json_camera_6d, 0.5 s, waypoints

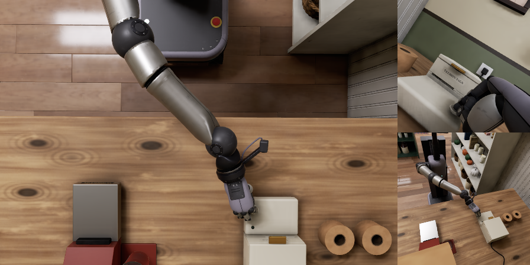R 131 184 894, 38 47 80, 5 85 -52, 0, tips 18 37 67, 14 40 105, 5 37 62, -8 34 55. Camera 939, 1 2 -100
{"arm": {"position": [0.131, 0.184, 0.894], "rotation": [0.925, -0.235, -0.298, 0.047, 0.850, -0.524], "gripper": 0.000, "thumb": [0.018, 0.037, 0.067], "index": [0.014, 0.040, 0.105], "middle": [0.005, 0.037, 0.062], "ring": [-0.008, 0.034, 0.055]}}

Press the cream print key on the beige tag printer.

{"arm": {"position": [0.130, 0.184, 0.873], "rotation": [0.926, -0.233, -0.298, 0.047, 0.852, -0.522], "gripper": 0.000, "thumb": [0.018, 0.037, 0.068], "index": [0.014, 0.039, 0.104], "middle": [0.005, 0.036, 0.062], "ring": [-0.008, 0.034, 0.055]}}
